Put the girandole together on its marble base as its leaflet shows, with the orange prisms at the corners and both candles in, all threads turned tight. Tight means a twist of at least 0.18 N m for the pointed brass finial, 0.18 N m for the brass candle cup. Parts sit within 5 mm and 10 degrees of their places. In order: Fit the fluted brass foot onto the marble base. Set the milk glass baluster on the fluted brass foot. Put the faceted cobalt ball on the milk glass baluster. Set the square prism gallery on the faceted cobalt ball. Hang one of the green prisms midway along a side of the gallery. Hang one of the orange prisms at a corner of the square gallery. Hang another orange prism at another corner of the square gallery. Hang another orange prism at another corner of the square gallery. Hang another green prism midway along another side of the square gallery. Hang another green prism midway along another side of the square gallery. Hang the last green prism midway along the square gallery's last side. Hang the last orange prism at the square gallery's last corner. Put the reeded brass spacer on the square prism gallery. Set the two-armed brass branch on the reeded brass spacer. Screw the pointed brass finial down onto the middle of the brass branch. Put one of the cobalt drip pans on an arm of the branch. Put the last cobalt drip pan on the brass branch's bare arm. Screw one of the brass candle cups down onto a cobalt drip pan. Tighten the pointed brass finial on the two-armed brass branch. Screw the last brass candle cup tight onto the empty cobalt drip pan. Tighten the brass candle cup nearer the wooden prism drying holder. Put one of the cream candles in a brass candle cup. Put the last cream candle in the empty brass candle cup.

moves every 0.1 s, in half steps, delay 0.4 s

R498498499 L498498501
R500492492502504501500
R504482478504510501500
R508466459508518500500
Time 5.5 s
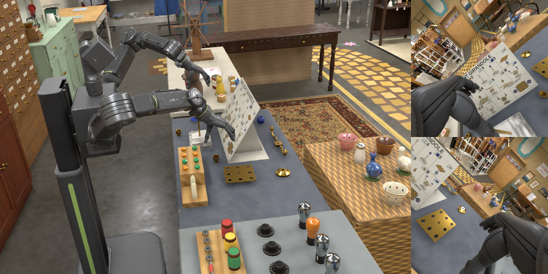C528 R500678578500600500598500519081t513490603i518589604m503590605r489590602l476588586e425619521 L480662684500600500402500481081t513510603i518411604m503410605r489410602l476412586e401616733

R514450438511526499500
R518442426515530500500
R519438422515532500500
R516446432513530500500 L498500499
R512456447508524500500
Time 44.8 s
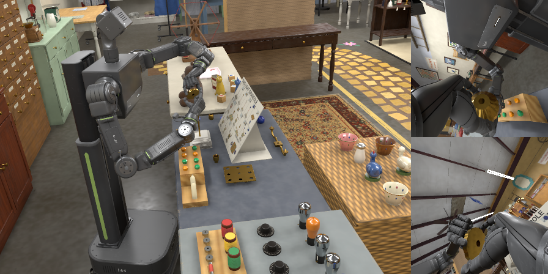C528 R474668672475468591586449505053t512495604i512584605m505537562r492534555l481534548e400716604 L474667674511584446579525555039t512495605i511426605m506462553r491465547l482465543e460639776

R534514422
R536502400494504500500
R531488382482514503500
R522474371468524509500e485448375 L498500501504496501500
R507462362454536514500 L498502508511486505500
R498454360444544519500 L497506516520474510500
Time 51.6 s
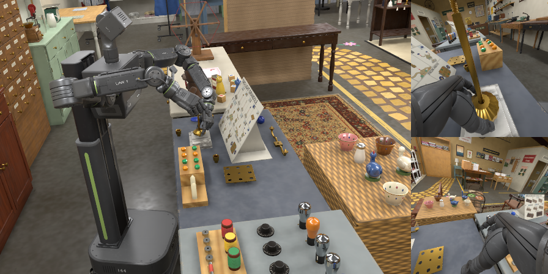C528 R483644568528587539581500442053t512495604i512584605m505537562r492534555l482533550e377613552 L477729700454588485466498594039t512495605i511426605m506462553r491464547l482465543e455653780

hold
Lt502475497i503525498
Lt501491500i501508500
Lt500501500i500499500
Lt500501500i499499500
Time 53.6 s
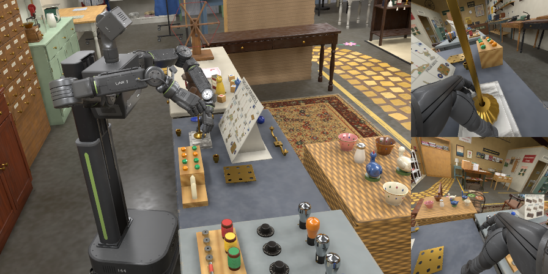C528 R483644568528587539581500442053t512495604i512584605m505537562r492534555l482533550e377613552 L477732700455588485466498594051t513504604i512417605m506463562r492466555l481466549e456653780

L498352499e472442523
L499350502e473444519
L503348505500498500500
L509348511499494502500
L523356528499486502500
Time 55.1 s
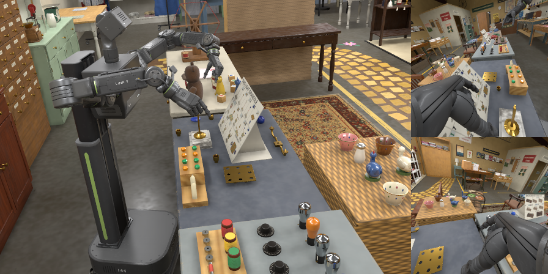C528 R483644568528587539581500442053t512495604i512584605m505537562r492534555l482533550e377613552 L497665719463588471436498577051t513504604i513417605m506463562r492467556l482467550e439633793

L608500607501442496500
L608504607502442499500e522486483
L607510605502442499500
L603528602502442499500
L597550596503446497500
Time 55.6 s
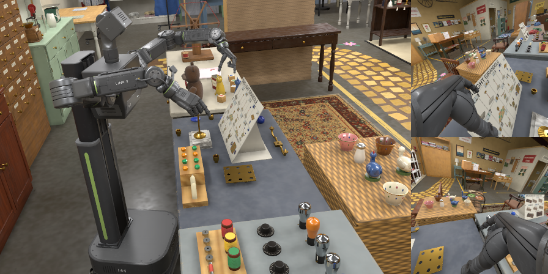C528 R483644568528587539581500442053t512495604i512584605m505537562r492534555l482533550e377614552 L518664739478588459411499546051t513504604i513417605m506463562r492467556l482467550e438633793

L584580583503454497500
L569606571503460497500
L551628553503470497500
L539640539503478497500e537546475
L524648526502484499500
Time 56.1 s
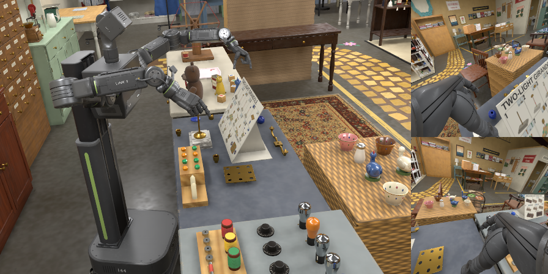C528 R483644568528587539581500442053t512495604i512584605m505537562r492534555l482533550e377613552 L540668759494588453401499510051t513504604i513417605m506463562r492467556l482467550e444632790

L514650517
L505648510
L501638504
L499614504
L498586501
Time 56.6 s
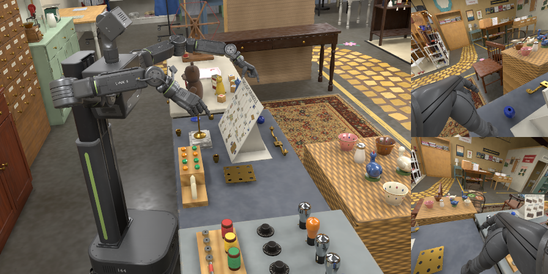C528 R483644568528587539581500442053t512495604i512584605m505537562r492534555l482533550e377614552 L549694768503589454400499493051t513504604i513417605m506463562r492467556l482467550e451639785

L496552501
L496526499
hold
hold
hold
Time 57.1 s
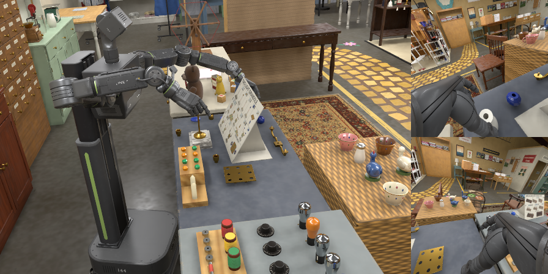C528 R483644568528587539581500442053t512495604i512584605m505537562r492534555l482533550e377614552 L550717769504589454400500492051t513504604i513417605m506463562r492467556l482467550e455652780

hold
L496520501t500494500i500506500
L494540500500498500500t500489500i500512500e501538490
L494554500t500488500i500512500
L496554501t500499500i500501500
L496538501t500491500i501509500r500500499l500500499
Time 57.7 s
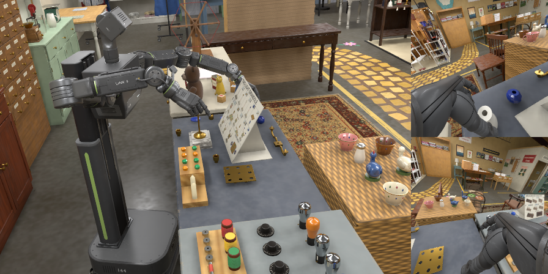C528 R483644568528587539581500442053t512495604i512584605m505537562r492534555l482533550e377614552 L550719769504589454400500491051t513504604i513417605m506463562r492467556l482467550e456654780

Lt500499500i500503500r500499500l500500501
Lt500497500i500504500
Lt500499500i500503500l500500501
Lt500487499i501514498m500500499r500500498l500500498
Lt500499500i500499500m500500501r500501500l500500499
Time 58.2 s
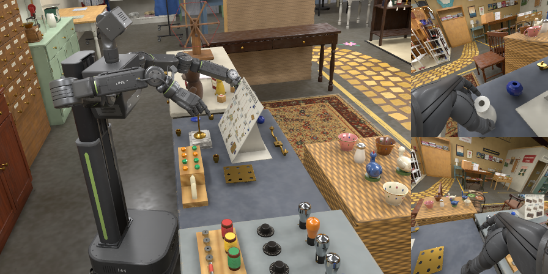C528 R483644568528587539581500442053t512495604i512584605m505537562r492534555l482533550e377614552 L549728769504589454400500491032t513492605i513431606m506463562r492467555l482467549e456662777

Lt499500500i499500500
Lt499498500i499498501r500500501l500500501
Lt500496500i499500500
Lt500495500i500499500
Lt500495500i500499500
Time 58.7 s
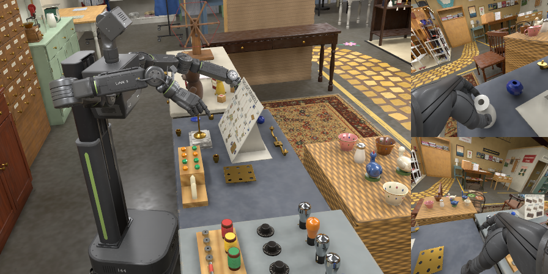C528 R483644568528587539581500442053t512495604i512584605m505537562r492534555l482533550e377614552 L549729769504589454400500490022t513485605i513438605m506463562r492466555l482467549e456662777

Lt500495500
Lt500495500
Lt500495500
Lt500499500i500502500
Lt501493498i501509499m500500499r500500499l501500499
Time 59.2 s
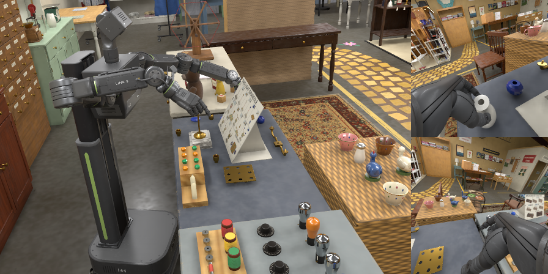C528 R483644568528587539581500442053t512495604i512584605m505537562r492534555l482533550e377614552 L549729769504589454400500490020t512482605i512436605m506463563r492466556l482467550e456662777

Lt501484495i502519496m500500497r500500497l501500498
Lt503475490i504526491
L498494501t503475490i504525491m500500497l500500498
L498474499t503475490i503525491m500500497r500500498l500500498
L498448499r500500498
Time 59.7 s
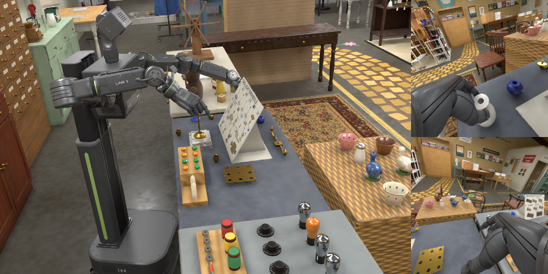C528 R483644568528587539581500442053t512495604i512584605m505537562r492534555l482533550e377614552 L549729769504589454400500490012t513476604i513440605m506463562r492466555l482467550e456662777

L498414499m500500497r500500498l501499498
L498386501r500500498
L496366501
L496354501m500500498r500500498l500500498
L496348499
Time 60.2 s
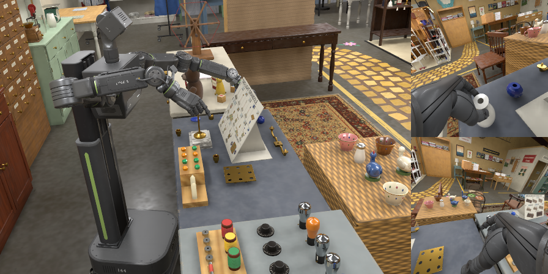C528 R483644568528587539581500442053t512495604i512584605m505537562r492534555l482533550e377614552 L549725769504589455400500490010t512475604i512441605m506463557r492466551l482467547e456660778

L496346499
L496344499m500499498r500499499l500499499e489440509
L493344496500502500500e494440505
L483348487500506500500e488444505
L470354474500512500500e481452507
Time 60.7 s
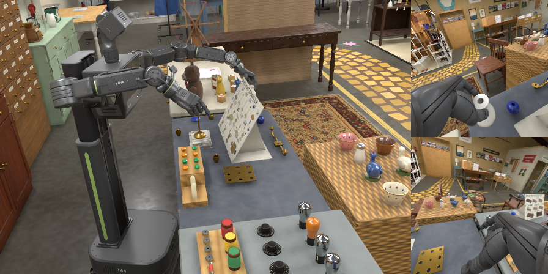C528 R483644568528587539581500442053t512495604i512584605m505537562r492534555l482533550e377614552 L549698769504589455400500490010t512475604i512441605m506463554r492466549l482466544e451648785

L449370454500522500500r499499499e475462513
L431388436500530500500e470474518
L413412420500536500500e464482523
L402434408500540500500e462492524
L396454402500544500500e464498523
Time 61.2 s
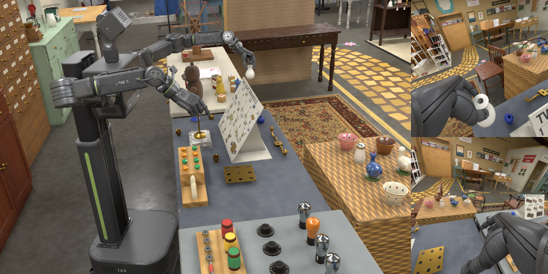C528 R483644568528587539581500442053t512495604i512584605m505537562r492534555l482533550e377614552 L547669767503589455400500494010t512475604i512441605m506462553r492466548l482465543e448636787

L391470397499546502500e469506520
L390482394499548502500e472506517
L388490394498548501500e477508514
L388494394498548501500e483502509
L388498394498548501500
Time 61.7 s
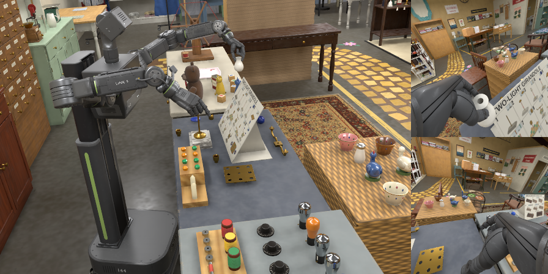C528 R483644568528587539581500442053t512495604i512584605m505537562r492534555l482533550e377614552 L530654750492589456402501518010t512475604i512441605m506462553r491465547l482465543e440633792

L388500394499548502500
L388498394499548502500
L388500392499548502500
L388504394498548501500
L391522397498546501500
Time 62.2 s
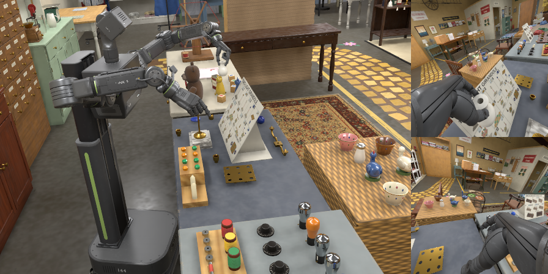C528 R483644568528587539581500442053t512495604i512584605m505537562r492534555l482533550e377613552 L508652730479589460412501548010t512475604i512441605m506462553r491465547l482465543e435634795

L399542405498544501500
L418572424499536502500
L441590445499526502500e517510492
L464588468
L480574484498508501500
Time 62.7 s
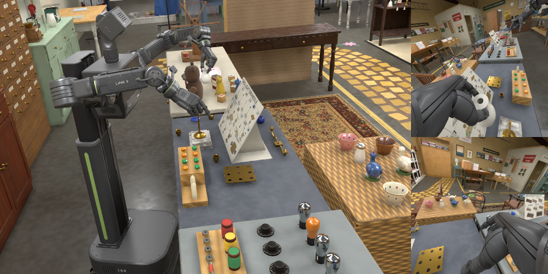C528 R483644568528587539581500442053t512495604i512584605m505537562r492534555l482533550e377613552 L488653711469590468429500570010t512475604i512441605m506462553r491465547l482465543e436634794

L487546494
L494524498
hold
hold
hold
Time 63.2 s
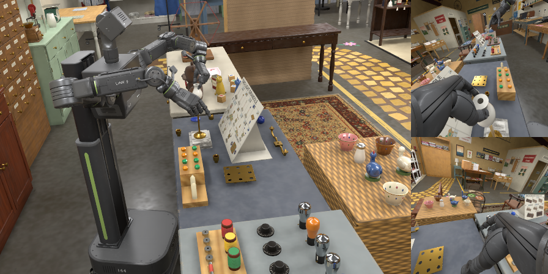C528 R483644568528587539581500442053t512495604i512584605m505537562r492534555l482533550e377613552 L477669700463589474442500581010t512475604i512441605m506462553r491465547l482465543e439636793

hold
L495508503
L492518506498500499500
L492526506
L494528505
L497526503
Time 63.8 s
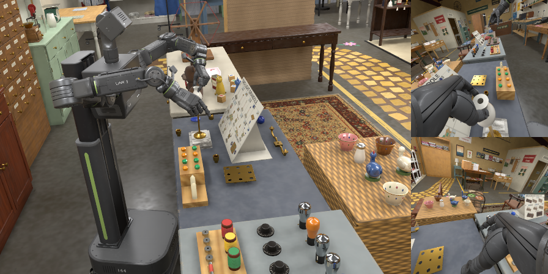C528 R483644568528587539581500442053t512495604i512584605m505537562r492534555l482533550e377614552 L477672700463589474442500582010t512475604i512441605m506462553r491465547l482465543e439636793

L498524501
L498520501
L498516501
L498510501
hold
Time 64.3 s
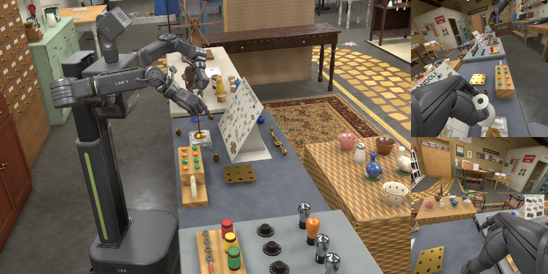C528 R483644568528587539581500442053t512495604i512584605m505537562r492534555l482533550e377614552 L476677700463589473442501582010t512475604i512441605m506462553r491465547l482465543e438638794

hold
hold
L498516499
L498536499
L498556501
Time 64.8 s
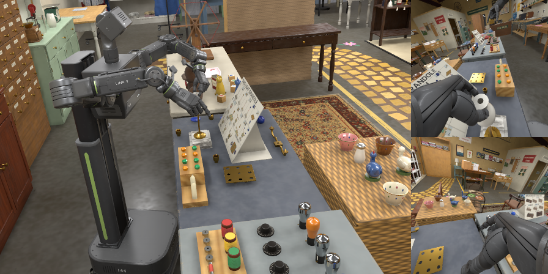C528 R483644568528587539581500442053t512495604i512584605m505537562r492534555l482533550e377613552 L476680700463589473442501582010t512475604i512441605m506462553r491465547l482465543e438639794

L498564501
L498570501
L498572501
L498572501e514514494
L498572501e515512492
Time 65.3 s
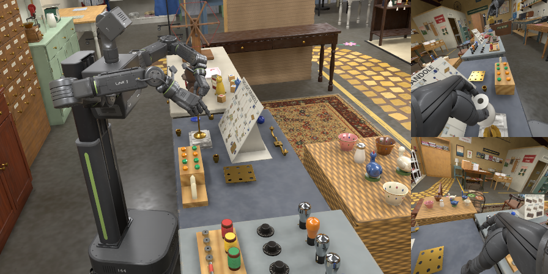C528 R483644568528587539581500442053t512495604i512584605m505537562r492534555l482533550e377613552 L476686700463589473442501582010t512475604i512441605m506462553r491465547l482465543e439640794

L498572501
L498572501
L498570501
L499564502
L498554501
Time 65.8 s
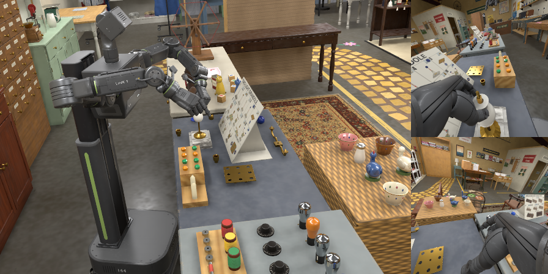C528 R483644568528587539581500442053t512495604i512584605m505537562r492534555l482533550e377613552 L476701700463589473442501582010t512475604i512441605m506462553r491465547l482465543e441644793

L498540501
L498524501
hold
hold
hold
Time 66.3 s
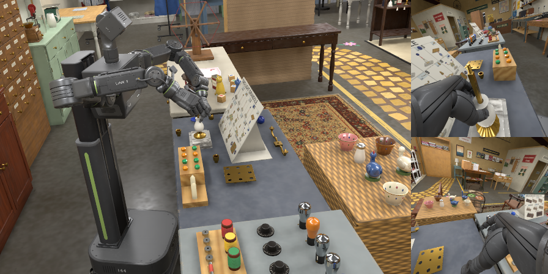C528 R483644568528587539581500442053t512495604i512584605m505537562r492534555l482533550e377613552 L476714700463589473442501582010t512475604i512441605m506462553r491465547l482465543e444647791

hold
L498500499t501487496i502513497
Lt500499500i500501500
Lt500501500i500499500
Lt500502500i500499500
Lt500502500i500499500
L499500502t500502500i500498500
Lt500511500i500491500m500501504r500501503l500501501
